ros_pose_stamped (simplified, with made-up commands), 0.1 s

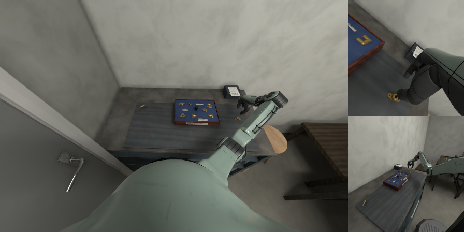R 624 -487 918, 4 1 -100, 100 -1 4, 20, tips 20 29 149, 20 84 150, 8 52 90, -13 49 79. Base. Camera 104 -3 1544, 60 -2 -80, -3 -100 0
pose: {position: {x: 0.6237, y: -0.4866, z: 0.9179}, orientation: {x: 0.710, y: 0.704, z: 0.015, w: 0.011}}
gripper: {position: 0.0203}
thumb: {thumb_x: 0.0197, thumb_y: 0.0286, thumb_z: 0.1487}
index: {index_x: 0.0205, index_y: 0.0836, index_z: 0.1505}
middle: {middle_x: 0.0082, middle_y: 0.0523, middle_z: 0.0895}
ring: {ring_x: -0.0133, ring_y: 0.0485, ring_z: 0.0794}
base: {forward: 0.0000, left: 0.0000, turn_left: 0.000}

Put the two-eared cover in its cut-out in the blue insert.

pose: {position: {x: 0.6169, y: -0.5058, z: 0.8858}, orientation: {x: 0.711, y: 0.703, z: 0.013, w: 0.014}}
gripper: {position: 0.0200}
thumb: {thumb_x: 0.0196, thumb_y: 0.0290, thumb_z: 0.1488}
index: {index_x: 0.0205, index_y: 0.0835, index_z: 0.1504}
middle: {middle_x: 0.0081, middle_y: 0.0520, middle_z: 0.0898}
ring: {ring_x: -0.0133, ring_y: 0.0490, ring_z: 0.0787}
base: {forward: 0.0000, left: 0.0000, turn_left: 0.001}
